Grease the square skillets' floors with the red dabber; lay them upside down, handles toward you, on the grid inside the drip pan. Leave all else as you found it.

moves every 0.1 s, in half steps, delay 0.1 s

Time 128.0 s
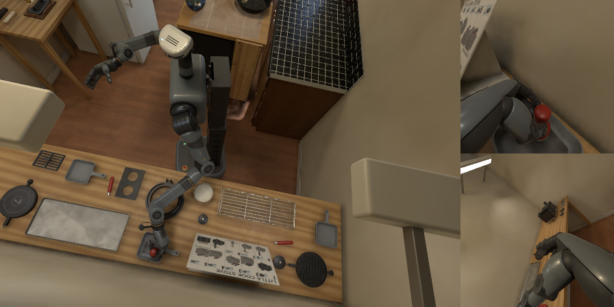C568 R359737435504507400403523497096t517487622i529606623m506607625r482607621e434754549 L436821239457571444421500561024t517474623i526431625m506436624r486457557e494788348

L509504548
L488504536e507504518
L463504520
L451504513
L449504509
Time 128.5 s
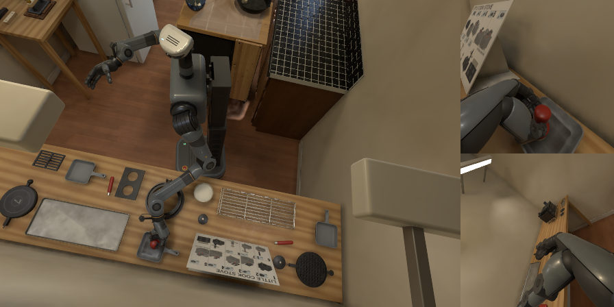C568 R359737435504507400403523497096t517487622i529606623m506607625r482607621e434754549 L433821248457571444421500561024t516474623i526430625m506436624r486457557e497790354

L463502489
L475502465
L484502451e477492464
L491504452
L514502466
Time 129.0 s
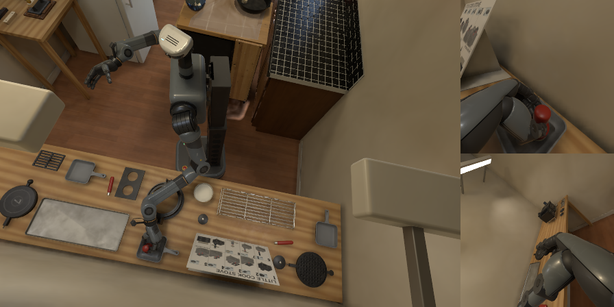C568 R359737435504507400403523497096t517487622i529606623m506607625r482607621e434754549 L425822241457571444421500561024t516474623i526430625m506436624r486457557e489790348

L537502480
L549502487
L549502492
L537502514
L520502537e531500528
